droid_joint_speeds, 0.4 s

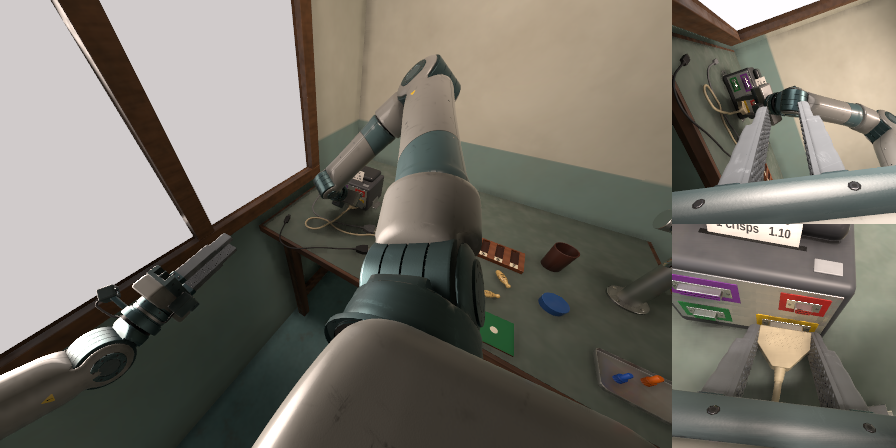R joints -29 111 -17 113 51 -72 -35, 364 -764 43, -7 -70 -71, -99 10 0, 53. L joints 86 12 -114 107 -86 -27 65, 477 -274 209, -2 -100 6, -17 6 98, 32. Torso joints 660. Camera 93 -79 592, 34 -66 -67, -89 -46 0

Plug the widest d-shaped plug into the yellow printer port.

[0.01, -0.01, -0.02, -0.03, 0.00, 0.02, -0.01, 0.46, 0.00, -0.01, 0.00, -0.01, 0.00, 0.00, 0.01, 0.75, 0.000]
